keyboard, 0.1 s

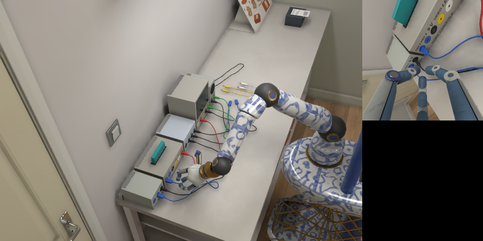R -104 1356 980, -66 70 26, 65 71 -26, 14, tips 0 -14 147, 13 8 147, -14 8 147. Base. Camera 2287, -6 71 70, 100 8 0

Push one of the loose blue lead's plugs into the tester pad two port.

> d16 r2 w18 q2 l1 x11 thumb 0 2 0 index -1 -1 0 middle 1 0 0
